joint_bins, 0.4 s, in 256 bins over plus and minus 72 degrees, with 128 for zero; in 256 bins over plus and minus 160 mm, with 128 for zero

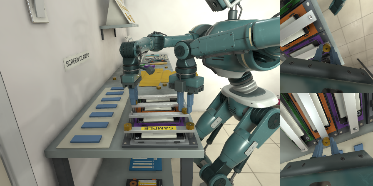R joints 94 -9 -93 49 -85 90 -94, 526 85 55, -1 0 -100, 47 88 -1, 23. L joints 119 59 -120 125 -80 78 95, 367 234 57, 0 -1 -100, -55 84 -1, 23. Torso joints 296. Base. Camera 639 795 343, -18 -92 -34, -97 22 -7

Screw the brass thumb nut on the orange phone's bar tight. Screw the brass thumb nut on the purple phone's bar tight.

129 127 126 127 130 127 218 31 124 129 132 128 127 130 38 31 128 128 128 128
